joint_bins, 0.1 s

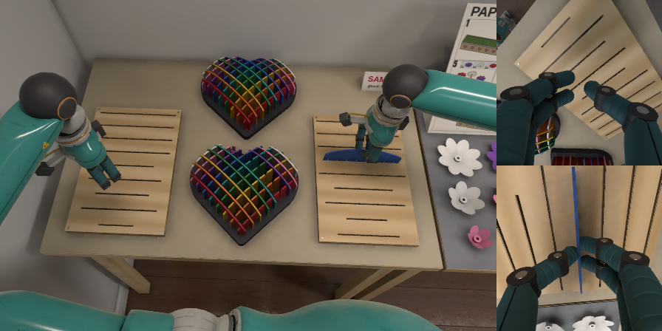R joints 127 49 -86 97 100 -82 70, 519 -42 72, 6 1 -100, 99 8 6, 0, tips 0 -9 145, 12 7 147, -12 7 146. L joints -19 95 67 110 -77 105 72, 358 481 141, 1 0 -100, 64 77 1, 10, tips 0 14 146, 12 -13 146, -12 -13 147. Torso joints 354. Base. Camera 58 170 819, 46 5 -89, 12 -99 1

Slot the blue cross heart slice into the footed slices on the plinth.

128 128 128 128 128 128 128 0 128 130 127 128 126 127 128 126 127 128 128 128 128 128 128 128 20 128 128 128 128 128 128 128 128 128 128 128 128 128
